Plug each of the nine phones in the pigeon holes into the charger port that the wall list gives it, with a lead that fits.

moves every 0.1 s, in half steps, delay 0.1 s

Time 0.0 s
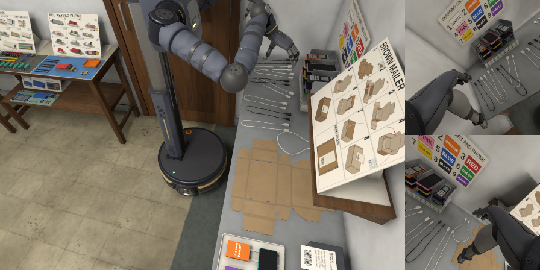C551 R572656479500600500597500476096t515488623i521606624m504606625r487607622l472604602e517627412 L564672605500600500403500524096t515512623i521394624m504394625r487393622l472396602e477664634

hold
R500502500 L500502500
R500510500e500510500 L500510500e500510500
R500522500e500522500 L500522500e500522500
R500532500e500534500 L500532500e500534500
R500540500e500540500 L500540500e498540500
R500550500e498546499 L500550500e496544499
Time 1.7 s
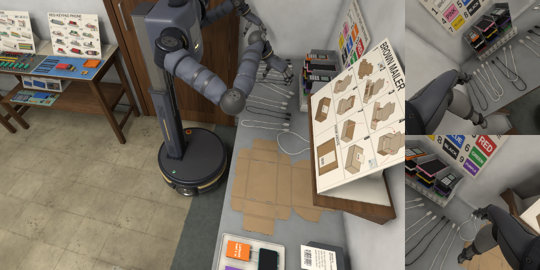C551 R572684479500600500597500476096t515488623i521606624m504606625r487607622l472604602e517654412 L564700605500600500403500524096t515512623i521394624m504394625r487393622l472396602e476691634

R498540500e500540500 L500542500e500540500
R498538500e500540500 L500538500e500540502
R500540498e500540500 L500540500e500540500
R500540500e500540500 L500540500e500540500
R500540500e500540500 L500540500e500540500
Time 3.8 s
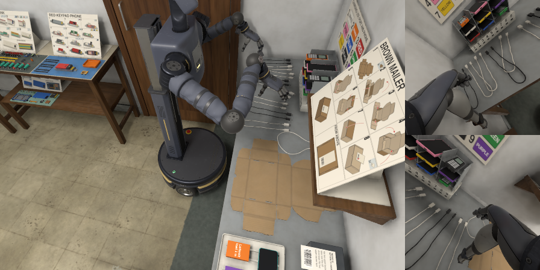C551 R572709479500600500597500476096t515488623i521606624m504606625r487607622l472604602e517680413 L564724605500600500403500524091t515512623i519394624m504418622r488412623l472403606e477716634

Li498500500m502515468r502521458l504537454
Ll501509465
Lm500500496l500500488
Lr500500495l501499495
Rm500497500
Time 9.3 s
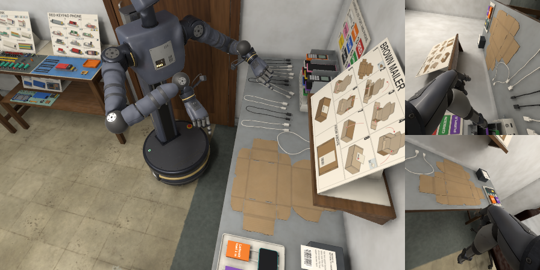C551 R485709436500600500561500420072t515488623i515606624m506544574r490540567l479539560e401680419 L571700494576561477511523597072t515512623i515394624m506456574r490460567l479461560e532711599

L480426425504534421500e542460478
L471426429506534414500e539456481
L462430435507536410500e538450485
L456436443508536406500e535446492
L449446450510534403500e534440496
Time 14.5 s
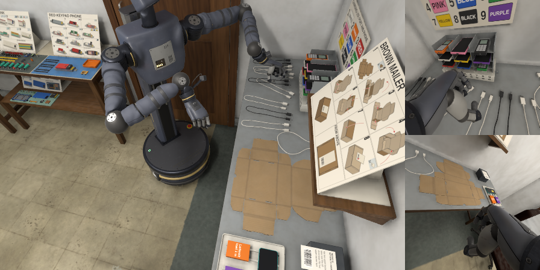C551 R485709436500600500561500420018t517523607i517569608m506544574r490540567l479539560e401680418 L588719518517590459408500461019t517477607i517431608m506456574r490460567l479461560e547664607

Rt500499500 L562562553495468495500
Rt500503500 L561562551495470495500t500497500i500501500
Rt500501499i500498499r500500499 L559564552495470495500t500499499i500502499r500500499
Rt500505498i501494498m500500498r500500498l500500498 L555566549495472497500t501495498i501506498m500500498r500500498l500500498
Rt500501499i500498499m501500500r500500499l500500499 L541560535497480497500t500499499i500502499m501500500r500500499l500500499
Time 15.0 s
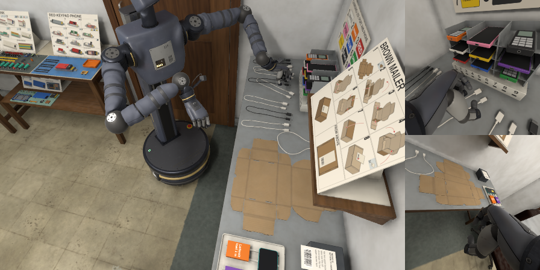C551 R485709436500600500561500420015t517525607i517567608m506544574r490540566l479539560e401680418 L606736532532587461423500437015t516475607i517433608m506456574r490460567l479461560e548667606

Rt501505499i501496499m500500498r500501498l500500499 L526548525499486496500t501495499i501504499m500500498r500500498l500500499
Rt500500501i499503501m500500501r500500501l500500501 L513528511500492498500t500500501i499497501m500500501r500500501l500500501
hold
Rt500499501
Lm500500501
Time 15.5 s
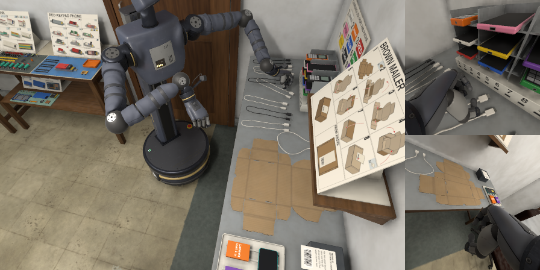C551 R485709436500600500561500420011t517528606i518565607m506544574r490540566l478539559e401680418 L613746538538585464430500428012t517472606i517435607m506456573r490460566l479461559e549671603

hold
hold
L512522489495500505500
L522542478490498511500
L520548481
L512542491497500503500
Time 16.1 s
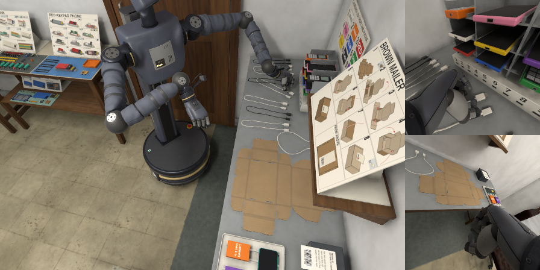C551 R485709436500600500561500420012t517528606i517566608m506544574r490540566l478539560e401680418 L615751536535585461431495428013t517473606i517434608m506456574r490460566l479461559e550673600

L509526504
L511506514
L514500517
L514500517
L506502509504498499500
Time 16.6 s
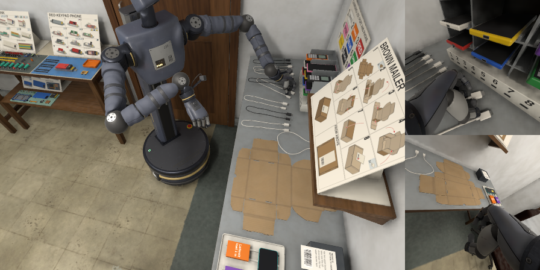C551 R485709436500600500561500420012t517528606i517566608m506544574r490540566l478539560e401680418 L619757536533585460431493428013t517473606i517434608m506456574r490460566l479461559e550675598

L498504499505496497500
L494506493507494494500
L497508495506496492500
hold
hold
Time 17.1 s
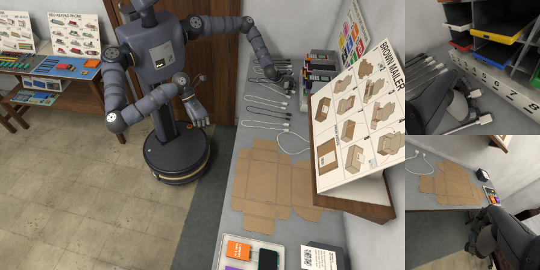C551 R485709436500600500561500420012t517528606i517566608m506544574r490540566l478539560e401680418 L619757537538585465433499426013t517473606i517433607m506456574r490460566l479461559e551677596

hold
Lt500495500i500505500
L500508500502498500500
hold
Li501505500
hold
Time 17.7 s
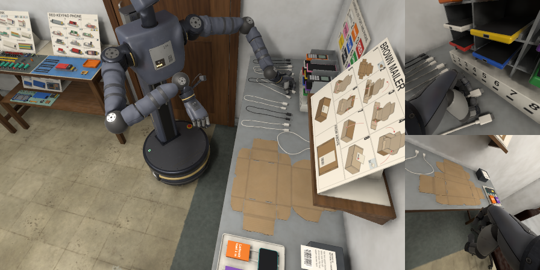C551 R485709436500600500561500420012t517528606i517566608m506544574r490540566l478539560e401680418 L619757537539585466434501425007t518469606i518437607m506456574r490460566l479461559e551677596

Lt499498501i500504501
Lt500496498i501505497m500500499r500500499l500500499
L500504498t501488494i502511493m500500497r500500497l501500497
L500486498t502482490i504516489
L498464500i503516490m500500497r500500497
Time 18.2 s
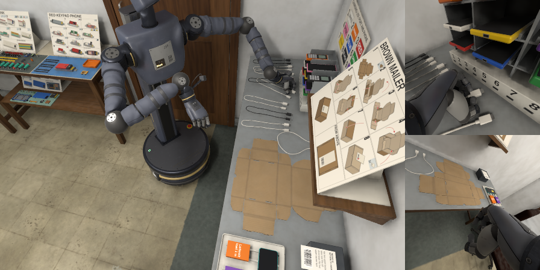C551 R485709436500600500561500420012t517528606i517566608m506544574r490540566l478539560e401680418 L619757537539586466434501425004t518467606i518440607m506456572r490460564l479461558e551678596

L500452500i503517490m500500497r500500497l501500498
L500456500498500500500t501487493i503513493m500500497l501500498
L500474500t500492497i501509496m500500497r500500497l500500498
Lt500492496m500500497r500500497l500500498
Lm500500497l500500498
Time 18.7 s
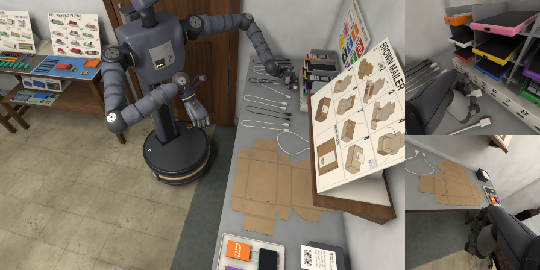C551 R485709436500600500561500420012t517528606i517566608m506544574r490540566l478539560e401680418 L619748537539585466434500425004t518467606i520440608m506456568r490460560l479461554e550673599

Lt501492496m500500497r500499497l500499498
L498494500
L498470500500502502500m500499498l500499499
L500440500503504503500
L502414500503504503500m500499498r499499499l500499499
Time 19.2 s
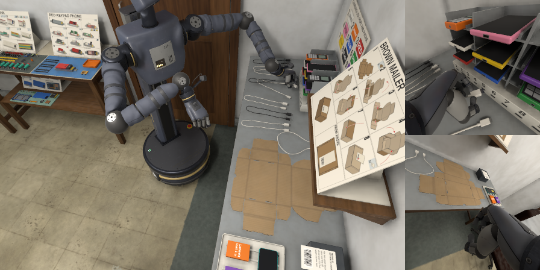C551 R485709436500600500561500420012t517528606i517566608m506544574r490540566l478539560e401680418 L619744537538586465433499426004t518467606i519440608m506456564r490459557l479460552e550672600

L500400498503504503500
L500394498505504505500
L501394498505506505500t501490495i501511493r500498499
L501396496505508505500t502488494i502513492
L501396496506506507500t502486492i503515491
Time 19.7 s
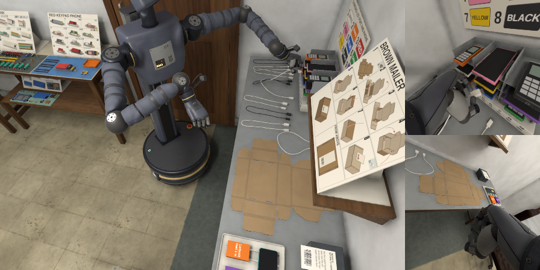C551 R485709436500600500561500420012t517528606i517566608m506544574r490540566l478539560e401680418 L619717537533589467430500429005t518467606i518440608m506455562r490458556l478459551e548665605

L501394494506506507500t502488494i503513493
L501394494506508507500t500492496i501509495
L501396496505508505500l500499500e510486483
L501396496507506504500e515486476
L501396494507506504500t501492496e518488465
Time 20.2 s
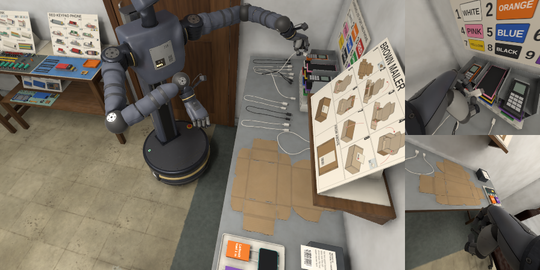C551 R485709436500600500561500420012t517528606i517566608m506544574r490540566l478539560e401679419 L619688536526592470425500434005t518467606i518440608m506455562r490457556l478458551e549662603

Re502502500 L501396494508508506500t501491495i502510494e519486460
L501396494506508507500t501489494i502512493
L501394496505506505500t501489495i502511494
L501394496507506504500t501492496i502509495
L501396494507508504500t500491495i502510494
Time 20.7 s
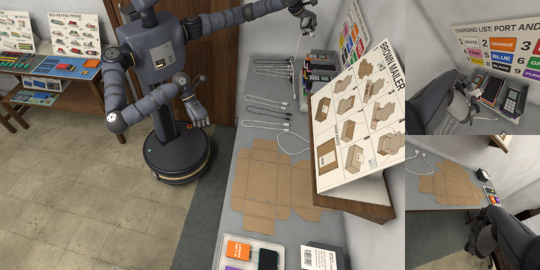C551 R485709436500600500561500420012t517528606i517566608m506544574r490540566l478539560e401679418 L619660535519595474421499439005t519467606i518440608m506455562r490457556l478458551e554657592

L500398492507508504500e508442447
L501402494507506504500t500491496i502509495e500428455
L500414498505504503500t500492496e494434466
L498436499504504501500t500490495i502511494e494448473
L500466498i502510494e495472487
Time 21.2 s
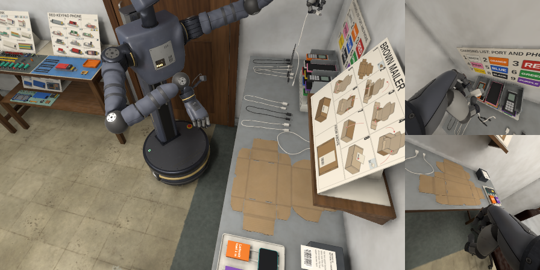C551 R485709436500600500561500420012t517528606i517566608m506544574r490540566l478539560e401679418 L619634533513597479418499443005t519467606i519440608m506455562r490457556l478458551e555642579

Lt501492496i502509495
L502500500
hold
hold
hold
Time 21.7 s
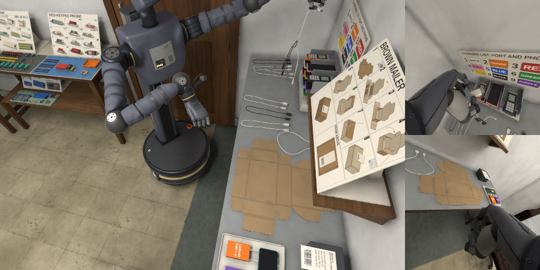C551 R485709436500600500561500420012t517528606i517566608m506544574r490540566l478539560e401679418 L619632533513597480417500444005t519467606i519440608m506455562r490457556l478458551e555638577

hold
hold
hold
hold
hold
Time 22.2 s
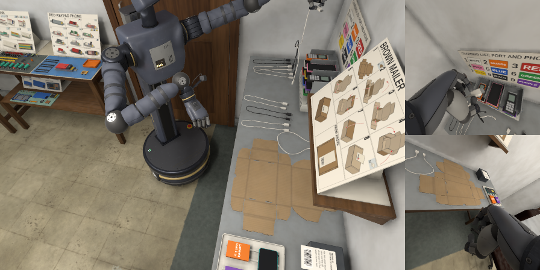C551 R485709436500600500561500420012t517528606i517566608m506544574r490540566l478539560e401679418 L619632533513597480417500444005t519467606i519440608m506455562r490457556l478458551e555638577

hold
hold
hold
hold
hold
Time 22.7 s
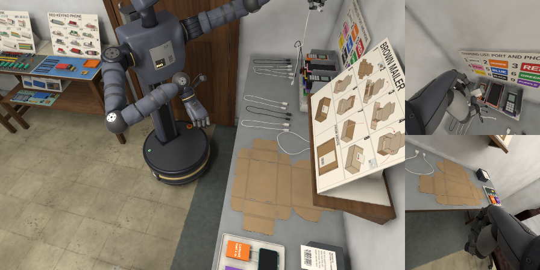C551 R485709436500600500561500420012t517528606i517566608m506544574r490540566l478539560e401679418 L619632533513597480417500444005t519467606i519440608m506455562r490457556l478458551e555638577

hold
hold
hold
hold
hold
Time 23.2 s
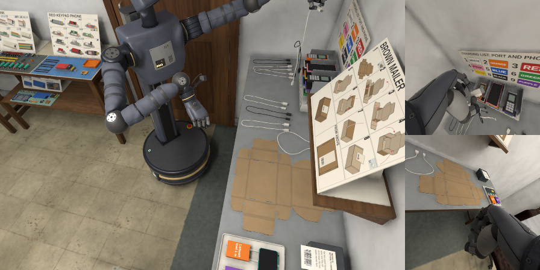C551 R485709436500600500561500420012t517528606i517566608m506544574r490540566l478539560e401679418 L619632533513597480417500444005t519467606i519440608m506455562r490457556l478458551e555638577

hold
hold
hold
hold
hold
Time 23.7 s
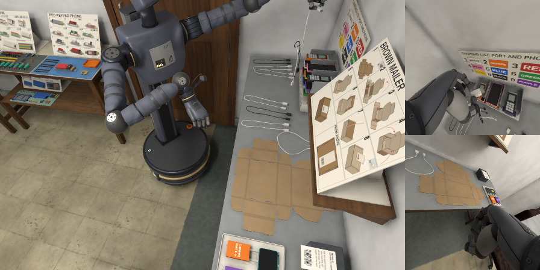C551 R485709436500600500561500420012t517528606i517566608m506544574r490540566l478539560e401679418 L619632533513597480417500444005t519467606i519440608m506455562r490457556l478458551e555638577

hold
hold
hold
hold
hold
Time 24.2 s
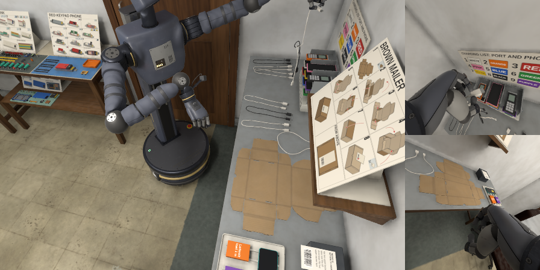C551 R485709436500600500561500420012t517528606i517566608m506544574r490540566l478539560e401679418 L619632533513597480417500444005t519467606i519440608m506455562r490457556l478458551e555638577

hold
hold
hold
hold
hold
L478508522e496506534
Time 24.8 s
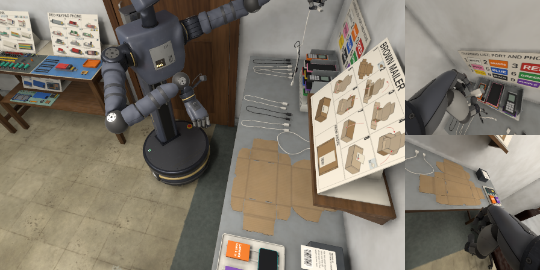C551 R485709436500600500561500420012t517528606i517566608m506544574r490540566l478539560e401679418 L619632533513597480417500444005t519467606i519440608m506455562r490457556l478458551e555638577

L454518542e485506577
L442524557t501491496i501510494e474502599
L438522558t501488494i501513492e469500594
L457476537t501486493i502515491e472468548
L484430512t501484491i503516490e478436501
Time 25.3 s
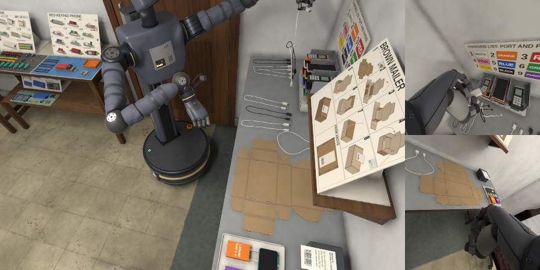C551 R485709437500600500561500420012t517528606i517566608m506544574r490540566l478539560e401679418 L608636544514597480417500444005t519467606i518441608m506455562r490457556l478458551e550639595

L498500499t501482490i504517489e490486511
L499608496t501485492i502515491
L503582503
L504476507t501484491i502516489
L498406500t502482490i501518488
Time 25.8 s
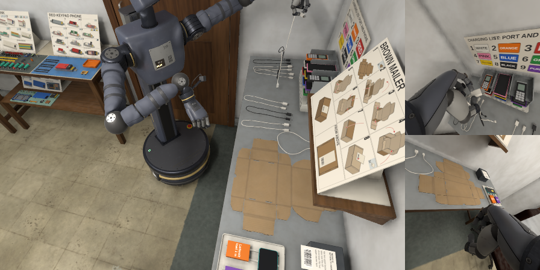C551 R485709436500600500560500420012t517528606i517566608m506544574r490540566l478539560e400679418 L607643545513597480417500444004t519467606i521441608m506455562r490457556l478458551e548640601

L490406494t502485492i500515490
L492508494i502514491
L502618501t501486492i502514491
L510588508t501485492
L506478507t501483491i503516490e497480495
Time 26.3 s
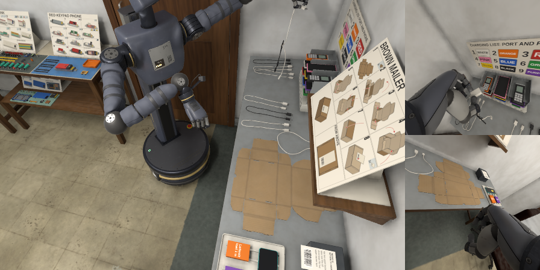C551 R485709436500600500560500420012t517528606i517566608m506544574r490540566l478539560e400679418 L606639544514597480417500444005t520467607i518441608m506455562r490457556l478458551e548639599

L493406497t502482490i500518488
L486406493t502485492i498515490
L495512495t502490495i500511493r500500499l500500499
L507622503i501510494
L510590508i501511493
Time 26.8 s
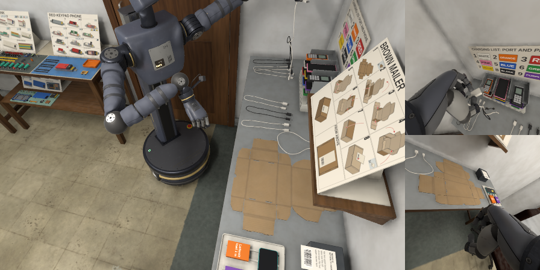C551 R484709436500600500560500420012t517528606i517566608m506544574r490540566l478539560e401679418 L605630544514597480417500444004t519467607i519441608m506455562r490457556l478458551e548633597

L503476505t501487493i503512492l501500500
L491402496t501485492i503514491r500500501e495440470
L486406493t501487493i503512492
L495510497t501491496i500509495
L507622504i499509494
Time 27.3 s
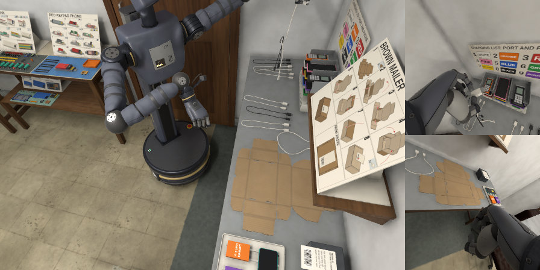C551 R485709436500600500561500420012t517528606i517566608m506544574r490540566l478539560e401679418 L605628545514597480417500444004t519467606i521441608m506455562r490457556l478458550e547631596

L512590507t501489495i498511493
L503484505t502487493i501512492
L491450496t502485492i502514491
L486484493t501489494i500511493r500500499
L498510499t501491496i500509495
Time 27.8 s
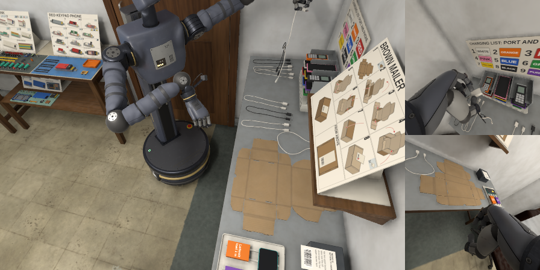C551 R486709436500600500561500420012t517528606i517566608m506544574r490540566l478539560e401679418 L607637545513597480417500444004t519467607i520441608m506455562r490457556l478458550e548637599

Li502508495
hold
hold
hold
hold
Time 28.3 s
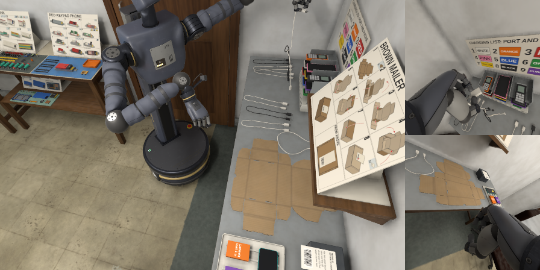C551 R486709437500600500561500420012t517528606i517566608m506544574r490540566l478539560e401679418 L607638545513597480417500444005t520467607i519441608m506455562r490457555l478458550e548638599

L500498502
L500498502
L498498500
hold
hold
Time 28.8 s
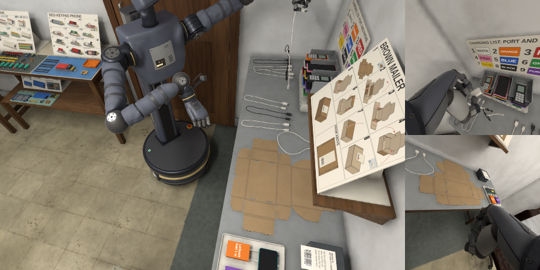C551 R485709436500600500561500420012t517528606i517566608m506544574r490540566l478539560e401679418 L606638545513597480417500444005t520467607i519441608m506455562r490457555l478458550e548638599

hold
hold
hold
hold
hold
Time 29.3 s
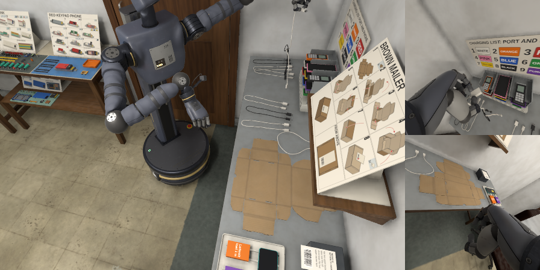C551 R485709436500600500561500420012t517528606i517566608m506544574r490540566l478539560e401679418 L606638545513597480417500444005t520467607i519441608m506455562r490457555l478458550e548638599

hold
hold
hold
hold
hold
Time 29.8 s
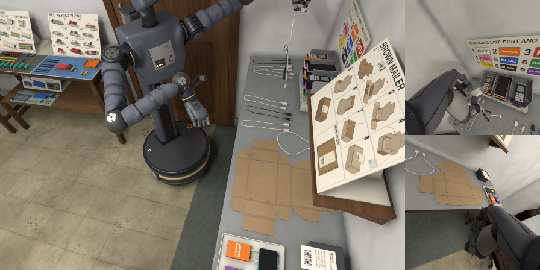C551 R485709436500600500561500420012t517528606i517566608m506544574r490540566l478539560e401679418 L606638545513597480417500444005t520467607i519441608m506455562r490457555l478458550e548638599

hold
hold
hold
hold
Lt500491495
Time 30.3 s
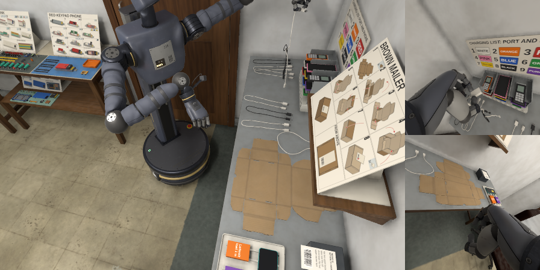C551 R485709436500600500561500420012t517528606i517566608m506544574r490540566l478539560e401679418 L606638545513597480417500444005t520467607i519441608m506455562r490457555l478458550e548638599

hold
hold
hold
hold
hold
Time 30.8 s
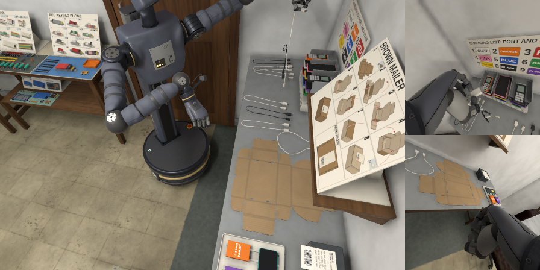C551 R485709436500600500561500420012t517528606i517566608m506544574r490540566l478539560e401679418 L606638545513597480417500444005t520467606i519441608m506455562r490457555l478458550e548638599

hold
hold
hold
hold
hold
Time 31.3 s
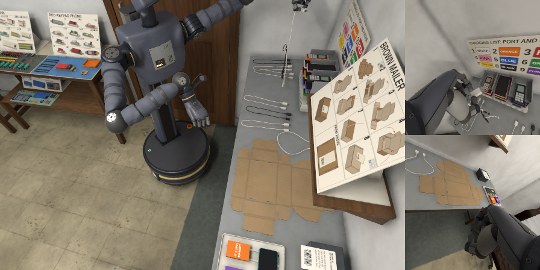C551 R485709436500600500561500420012t517528606i517566608m506544574r490540566l478539560e401679418 L606638545513597480417500444005t520467606i519441608m506455562r490457555l478458550e548638599

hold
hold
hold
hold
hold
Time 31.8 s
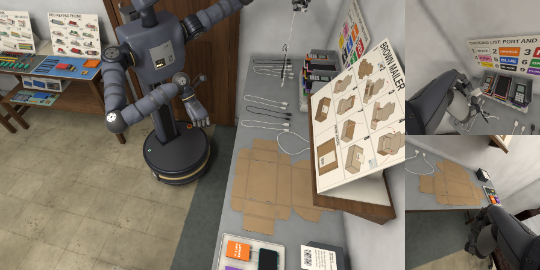C551 R485709436500600500561500420012t517528606i517566608m506544574r490540566l478539560e401679418 L606638545513597480417500444005t520467606i519441608m506455562r490457555l478458550e548638599

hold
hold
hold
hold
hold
